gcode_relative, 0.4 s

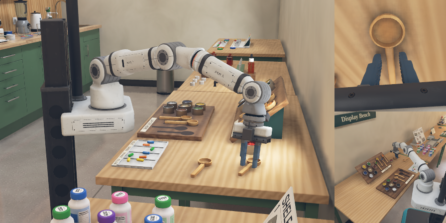R 493 -629 20, -12 -14 -98, 77 -64 0, 28. Base. Camera 58 -1883 541, 13 96 -26, 99 -14 -1

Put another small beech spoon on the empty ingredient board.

G91 G1 X0.4 Y0.3 Z-3.5 A0.0 B0.0 C0.0 S9.1
